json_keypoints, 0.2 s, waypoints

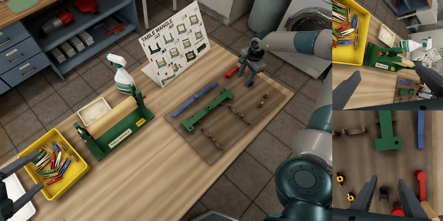R 195 -837 94, 1 0 -100, 70 -72 0, 49. L 797 -76 299, 1 -79 -62, 1 -62 79, 128. Base. Camera 313 -73 994, 20 -45 -87, -94 -34 -4
{"right": {"points": [194.0, -838.0, 213.6, 170.6, -812.7, 93.5, 218.7, -862.3, 93.6]}, "left": {"points": [795.4, 17.9, 373.4, 797.5, -122.2, 357.5, 796.1, -30.8, 241.1]}, "base": [0.0, 0.0, 0.000]}

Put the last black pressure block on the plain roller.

{"right": {"points": [155.0, -874.4, 199.6, 129.4, -852.4, 79.5, 180.6, -897.6, 79.7]}, "left": {"points": [795.2, 17.2, 374.6, 797.2, -122.7, 357.8, 796.3, -30.6, 242.0]}, "base": [0.1, 0.0, 0.000]}
